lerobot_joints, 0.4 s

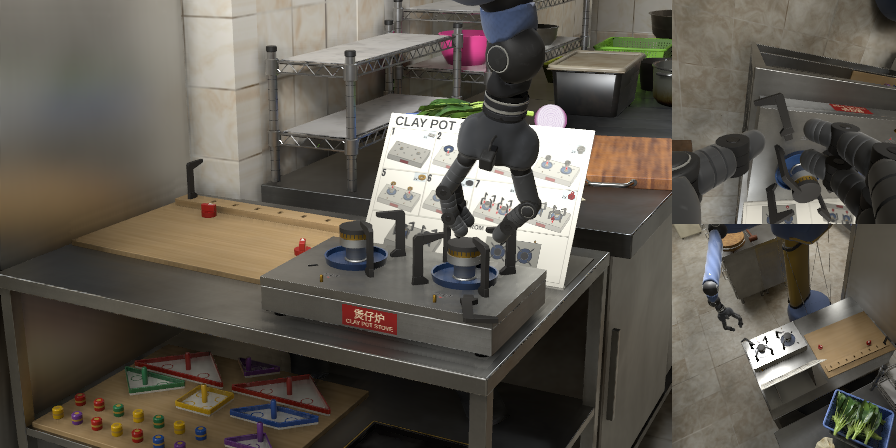R joints 84 122 -105 74 -66 23 -24, 105 -1060 1011, 26 11 -96, 33 92 20, 32, tips 0 -28 177, 15 27 178, -15 26 178. Torso joints 867. Base. Camera -1323 -909 1450, 96 4 -29, 4 -100 -2
{"j1.pos": 84.2, "j2.pos": 121.6, "j3.pos": -104.7, "j4.pos": 73.7, "j5.pos": -65.7, "j6.pos": 23.3, "j7.pos": -24.2, "grip.pos": 21, "thumb_x.pos": 0.0, "thumb_y.pos": -28.2, "thumb_z.pos": 176.8, "index_x.pos": 15.2, "index_y.pos": 26.6, "index_z.pos": 178.1, "middle_x.pos": -15.2, "middle_y.pos": 26.0, "middle_z.pos": 178.3, "t1.pos": 867.0, "forward.pos": 0.0, "left.pos": 0.0, "turn_left.pos": 0.0}

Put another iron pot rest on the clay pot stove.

{"j1.pos": 91.9, "j2.pos": 123.8, "j3.pos": -109.1, "j4.pos": 68.0, "j5.pos": -64.3, "j6.pos": 31.5, "j7.pos": -19.2, "grip.pos": 21, "thumb_x.pos": 0.0, "thumb_y.pos": -28.6, "thumb_z.pos": 176.8, "index_x.pos": 15.2, "index_y.pos": 25.9, "index_z.pos": 178.2, "middle_x.pos": -15.2, "middle_y.pos": 26.0, "middle_z.pos": 178.1, "t1.pos": 867.0, "forward.pos": 0.0, "left.pos": 0.0, "turn_left.pos": 0.0}
